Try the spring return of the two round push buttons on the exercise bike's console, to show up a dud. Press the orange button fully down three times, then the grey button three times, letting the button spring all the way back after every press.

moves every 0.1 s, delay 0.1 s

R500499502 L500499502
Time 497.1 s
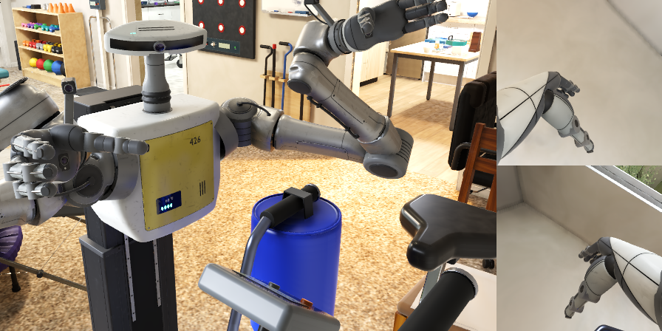C522 R459546373584483448446487417104t509490633i525612635m507613635r489613631e358595400 L561518459505484401405529491104t509510633i525388635m506387635r489387631e582604528

Lt501495501i500497499m500499500
Lt504473505i501484493m500490499r500496499
Lt511435500i503469481m499475495r498487496
Lt517408479i503465474m499463487r495468484
Lt517417465i503475479m498462478r494469482
Lt511450470i501488488m499479486r495474480
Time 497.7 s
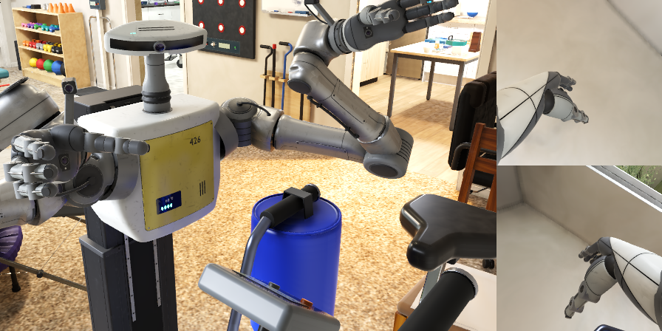C522 R459546373584483448446487417104t509490633i525612635m507613635r489613631e358595400 L561518459505484401405529491071t519448634i527360620m506361630r486370626e582603528

Li501495494m499490491r497490491
Lt502493493i499499499m500498498r499497497
Lt499505499i493522517m499521513r500513511
Lt497522497i490559529m499579518r503557522
Lt494543490i492587522m501607481r506598496
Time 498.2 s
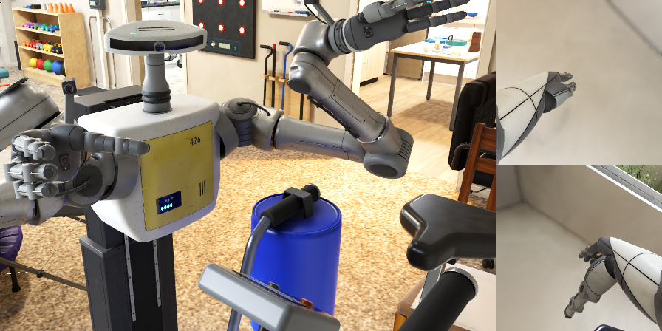C522 R459546373584483448446487417104t509490633i525612635m507613635r489613631e358595400 L561518459505484401405529491033t530398603i526354615m504344618r481350612e582603528

Lt494546486i497568507m503582450r507589452
Li501541498m502533452
Li501516497
Lt500504496r500501493
Lt500503498i500504499r500500495
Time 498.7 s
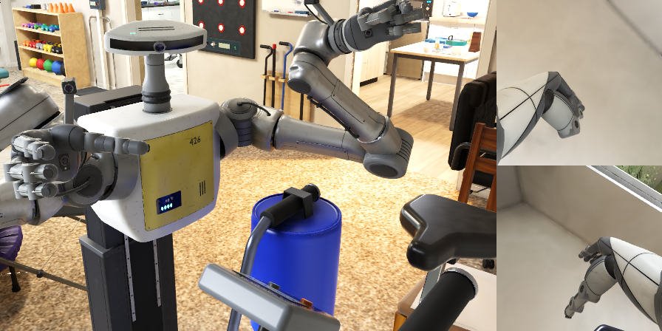C522 R459546373584483448446487417104t509490633i525612635m507613635r489613631e358595400 L561518459505484401405529491000t523449590i518443636m506453582r489457577e582603528

L499502497500502498500i500504499m500500499
L496505489501505495500t500501499
L495510479503508492500
L493513472504510490500
L492517468504512488500e500521507
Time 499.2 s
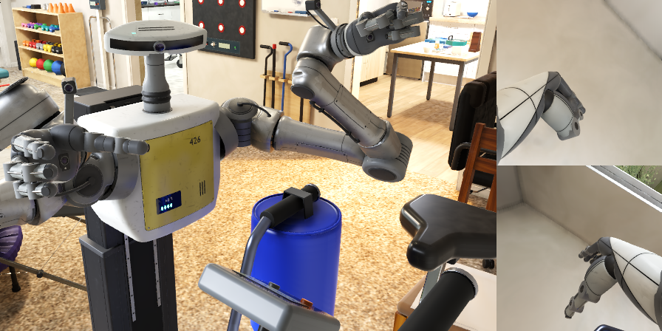C522 R459546373584483448446487417104t509490633i525612635m507613635r489613631e358595400 L559520454498486401406535497000t523452587i518448635m506453580r489457572e582607528

L491520467504513487500e501521510
L491523468504514487500e501519511
L491525470504514487500e500517509
L491527471504514487500e500515509
L491529472504514487500e501511510
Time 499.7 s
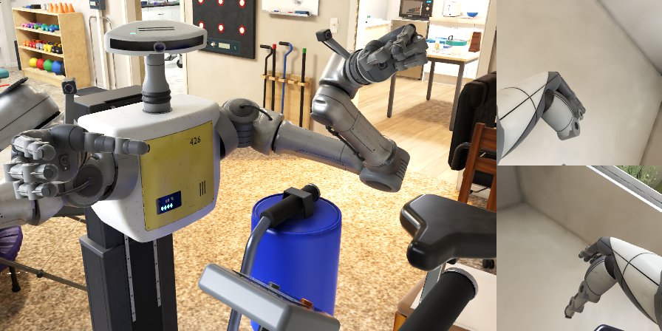C522 R459546373584483448446487417104t509490633i525612635m507613635r489613631e358595400 L554532436474498403419554521000t523452587i519448635m506453580r489457572e582615532

L491530474504514487500e502507511
L491533476504514487500e503503511
L491535479504514486500
L491536481505514486500
L492537484505514486500
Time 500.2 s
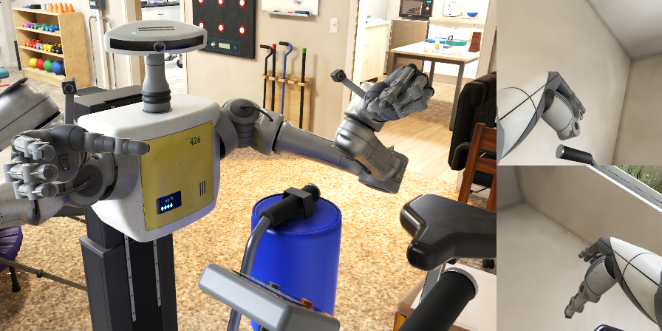C522 R459546373584483448446487417104t509490633i525612635m507613635r489613631e358595400 L548549422453514413441568543000t523452587i519448635m506453580r489457572e583618537

L492538486505514487500
L492539489505513487500
L493540491505513487500
L493540493505514486500
L493540494505514486500
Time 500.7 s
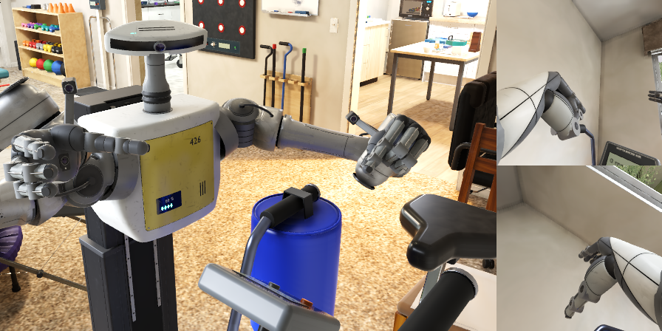C522 R459546373584483448446487417104t509490633i525612635m507613635r489613631e358595400 L543570414439533428470575559000t523452587i519448635m506453580r489457572e587609543

L494539497505513487500
L495539498505512487500
L496533500504511489500
L496527501504509490500e497480491
L497518502503506493500
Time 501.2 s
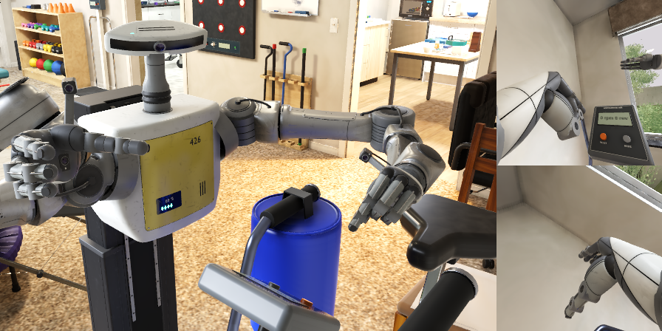C522 R459546373584483448446487417104t509490633i525612635m507613635r489613631e358595400 L540591412435552445501573568000t523452587i519448635m506453580r489457572e587593542

hold
L500500502
hold
hold
hold
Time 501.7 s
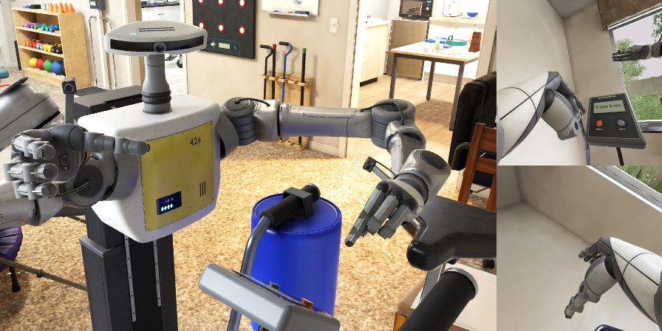C522 R459546373584483448446487417104t509490633i525612635m507613635r489613631e358595400 L539596413435557450509571570000t523452587i519448635m506453580r489457572e587590540

L499499502
L499498503
hold
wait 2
L491506495
L482513488
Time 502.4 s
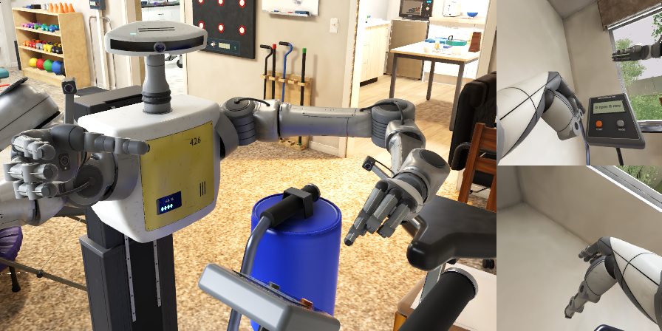C522 R459546373584483448446487417104t509490633i525612635m507613635r489613631e358595400 L539596413435557450509571570000t523452587i519448635m506453580r489457572e587589541

L474519483
L473520481
L477520484
L482517487
L488513492
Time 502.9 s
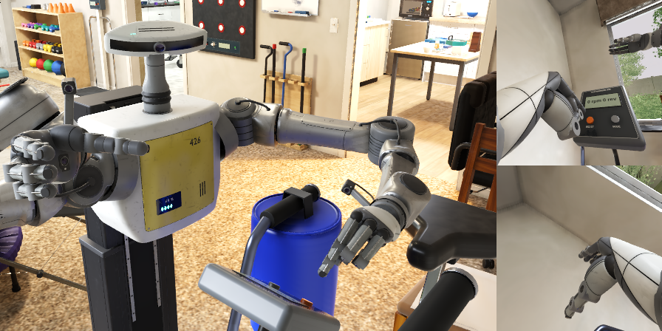C522 R459546373584483448446488417104t509490633i525612635m507613635r489613631e358595400 L528605404435558450509571570000t523452587i519448635m506453580r489457572e584599530

L491509494
L494507496
L496506497
L496506498
L497505499
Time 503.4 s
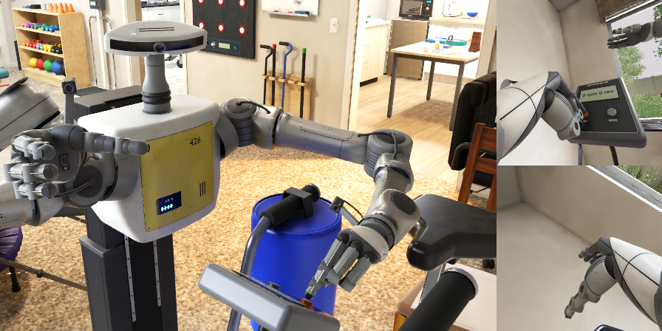C522 R459546373584483448446487417104t509490633i525612635m507613635r489613631e358595400 L523610400435557450509571570000t523452587i519448635m506453580r489457572e582605526

L498503500
hold
L498503499i500501500
hold
L498502500
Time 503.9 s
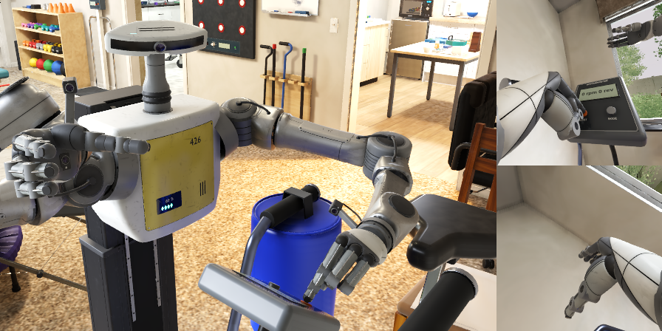C522 R459546374584483448446487417104t509490633i525612635m507613635r489613631e358595400 L523611400435557450509571569000t523452587i519448635m506453580r489457572e581606525

L500498503
L503494505
L504492506
L503493506
L500498503500501500500
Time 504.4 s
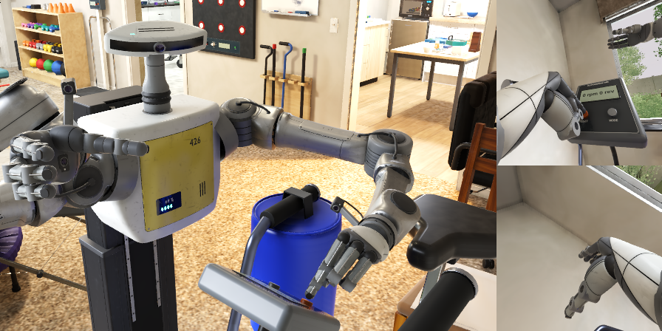C522 R459546373584483448446487417104t509490633i525612635m507613635r489613631e358595400 L524610400435557450509571570000t523452587i519449634m506453580r489457572e582604526

L498503500
L496507497
R499499501 L495508496
L496504498
Li500498501
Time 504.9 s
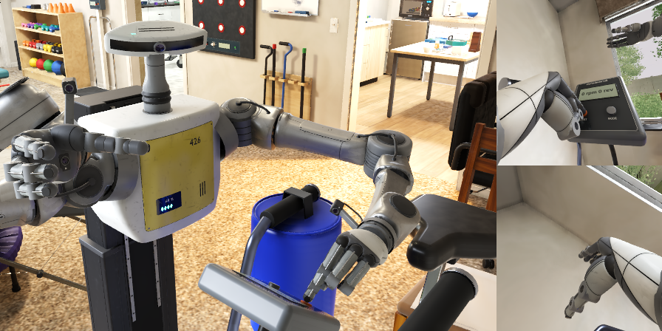C522 R459546373584483448446487417104t509490633i525612635m507613635r489613631e358595400 L523611400435557451510571570000t523452587i519450634m506453580r489457572e581605525

L500498502
L502494505i500498501
R499499501 L503491506
L503493505
L501498503
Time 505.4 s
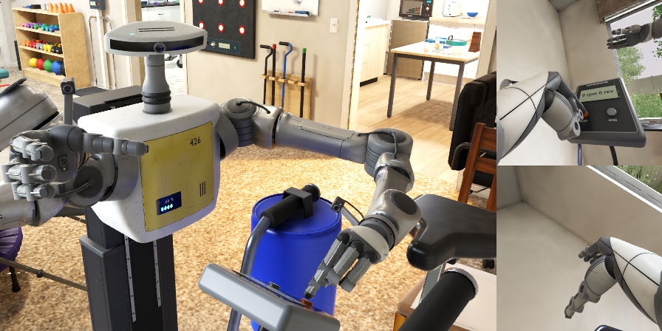C522 R459546373584483448446488417104t509490633i525612635m507613635r489613631e358595400 L524610400435558451510571570000t523452587i519448635m506453580r489457572e582603526

L498503500i499500500
L496507497
L495508496
L496505498
Li500499500
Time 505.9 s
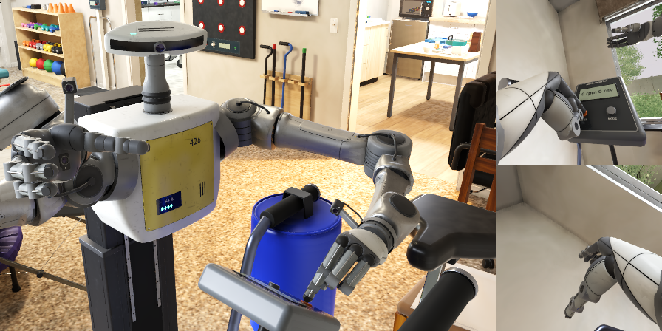C522 R459546373584483448446487417104t509490633i525612635m507613635r489613631e358595400 L523611400435557451510571570000t523452587i519449634m506453580r489457572e581605525

hold
R499500500 L498502499
hold
L501497503i500499500
L503492507
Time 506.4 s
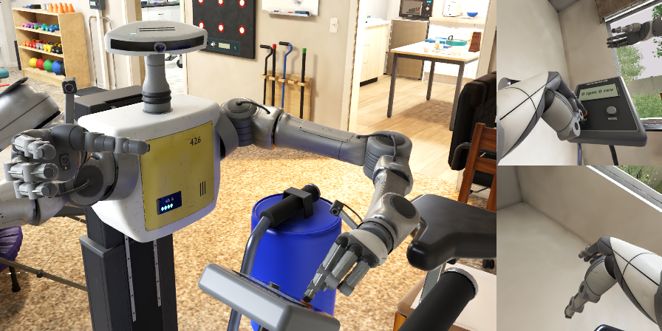C522 R459546373584483448446487417104t509490633i525612635m507613635r489613631e358595400 L523611399435557450510571570000t522452587i519450634m506453580r489457572e581605525

L501489512
L495490517i500499500
L487493521
R499498503 L480496523i500499500
L478499520
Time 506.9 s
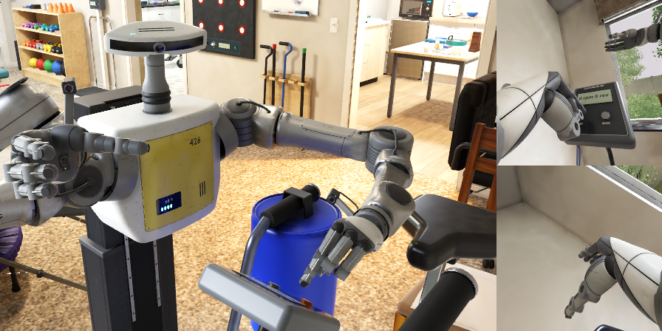C522 R459546373584483448446487417104t509490633i525612635m507613635r489613631e358595400 L521608405435558450509571570000t522453587i519451634m506453580r489457572e583604530

L480503515
L486506507i500499500
L491508501
L494508497
R500499502 L495508496
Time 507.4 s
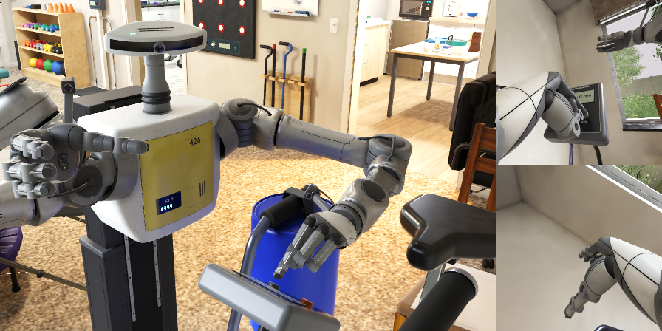C522 R459546373584483448446487417104t509490633i525612635m507613635r489613631e358595400 L512610411435558450510571570000t522453587i519451633m506453580r489457572e583610532

hold
L498503500i499496501
Li499499500
hold
L499502500i499499501
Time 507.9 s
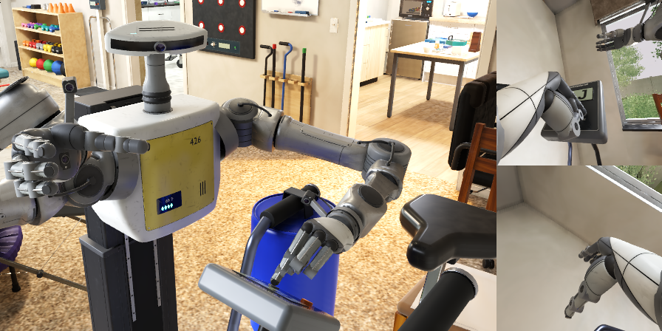C522 R459546374584483448446487417104t509490633i525612635m507613635r489613631e358595400 L511611410435557450510571570000t522453587i519451633m506453580r489457572e582611530

R500500501 L501498502
L503494505i499497501
L504492505i499497501
L503493505
L500498503i500501500
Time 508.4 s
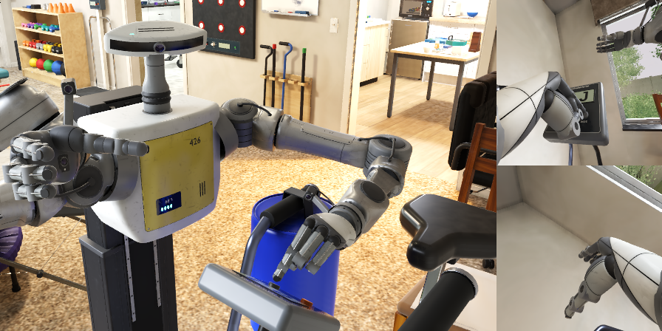C522 R459546373584483448446487417104t509490633i525612635m507613635r489613631e358595400 L513609410435558451510571570000t523452587i518447635m506453580r489457572e583609532

L498503500
L496507497
R499499501 L495508496
hold
hold
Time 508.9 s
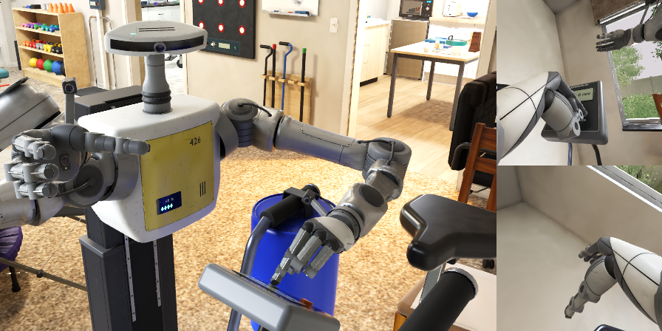C522 R460546374584483448446487417104t509490633i525612635m507613635r489613631e358595400 L512611410435557450509571570000t523452587i519449634m506453580r489457572e583611530

L500498502
R499499500 L503494504
L504492505
L503494506
L500498504
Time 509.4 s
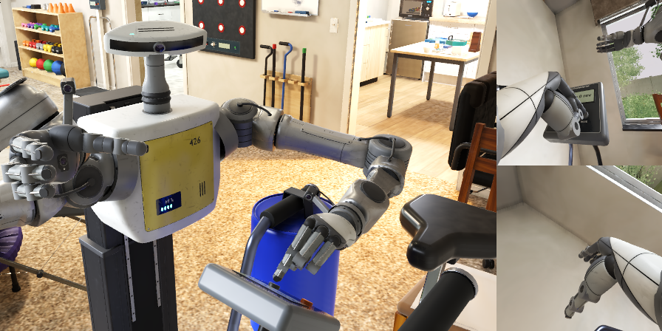C522 R459546373584483448446488417104t509490633i525612635m507613635r489613631e358595400 L513609410435558451510571570000t523452587i519449634m506453580r489457572e583609532

R500499503 L498502500
L496506496
L495508496
L496506498
hold
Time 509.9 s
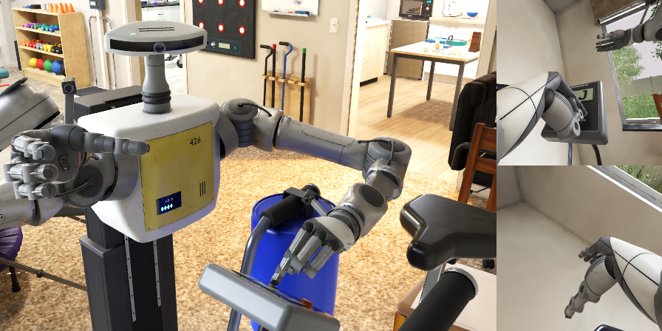C522 R459546373584483448446487417104t509490633i525612635m507613635r489613631e358595400 L512611410435557451510571570000t523452587i519449634m506453580r489457572e583611530

hold
R499500500 L498503499
L498502500
L501497503
L505490507
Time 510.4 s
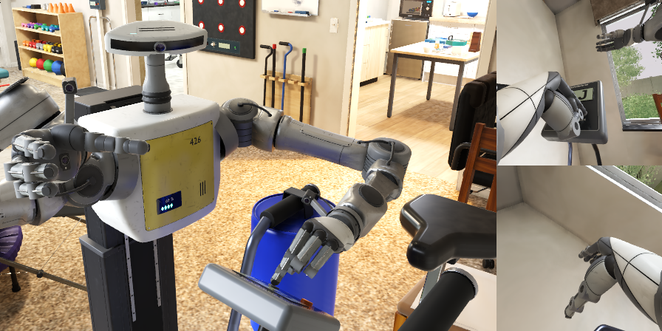C522 R459546374584483448446487417104t509490633i525612635m507613635r489613631e358595400 L512611410435557450509571570000t523452587i518448635m506453580r489457572e583611530

L509482512i500501500
L513476518
L519472524
R500498503 L523469528i500499500
L526469530
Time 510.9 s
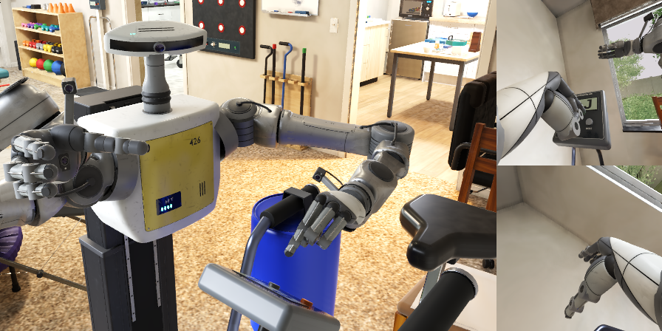C522 R459546373584483448446487417104t509490633i525612635m507613635r489613631e358595400 L518601417435558450509571570000t523452587i519450634m506453580r489457572e586602538

L526471530
L523476527
L518481522i500498501
L511489514
hold
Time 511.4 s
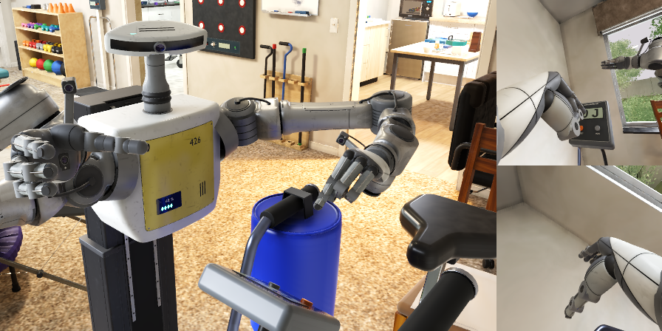C522 R459546373584483448446487417104t509490633i525612635m507613635r489613631e358595400 L530589430435557450509571570000t522452587i519450634m506453580r489457572e589587554

hold
hold
hold
Lt499500508i499491502m500500504r500500501
Lt496507529i499474505m499497521r500502513
Lt491531545i502452503m499475545r499488541
